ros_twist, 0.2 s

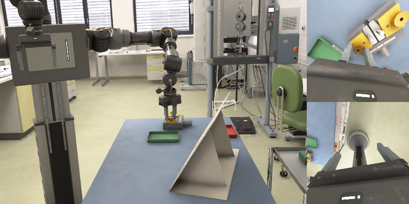R 379 -80 413, 0 0 -100, 0 -100 0, 110. L 275 548 67, 0 0 -100, -6 100 0, 36. Base. Camera 1673 -184 562, -88 40 -25, 42 90 -4

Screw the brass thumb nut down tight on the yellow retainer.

right_twist: {linear: {x: 0.000, y: 0.000, z: 0.000}, angular: {x: 0.00, y: 0.00, z: 0.00}}
right_gripper: {position: 0.110}
left_twist: {linear: {x: -0.001, y: 0.000, z: 0.005}, angular: {x: 0.01, y: 0.00, z: 1.69}}
left_gripper: {position: 0.036}
cmd_vel: {linear: {x: 0.000, y: 0.000}, angular: {z: 0.00}}
